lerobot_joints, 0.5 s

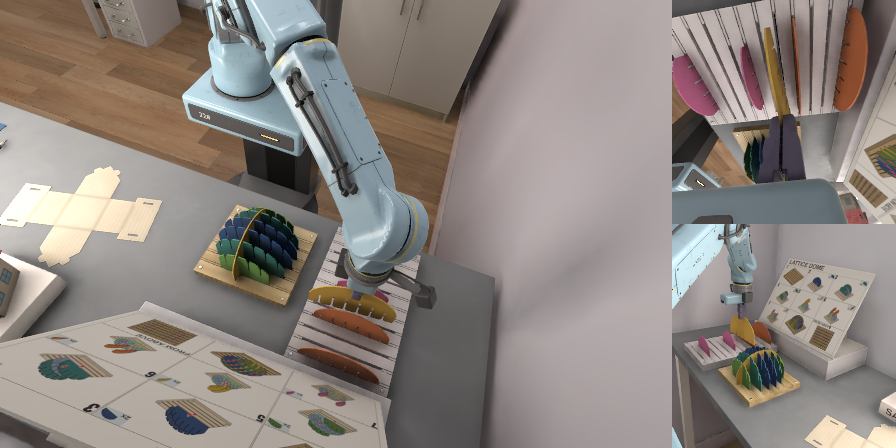R joints -36 57 17 63 -37 72 119, 533 460 920, 0 0 -100, 100 9 0, 1. Torso joints 532. Camera 779 448 1447, -56 -10 -82, -33 94 11
{"j1.pos": -36.1, "j2.pos": 57.1, "j3.pos": 17.4, "j4.pos": 63.3, "j5.pos": -36.9, "j6.pos": 72.5, "j7.pos": 118.8, "grip.pos": 1, "t1.pos": 531.7}

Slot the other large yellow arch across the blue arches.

{"j1.pos": -25.4, "j2.pos": 46.4, "j3.pos": 24.9, "j4.pos": 77.3, "j5.pos": -40.3, "j6.pos": 71.4, "j7.pos": 84.7, "grip.pos": 0, "t1.pos": 531.6}
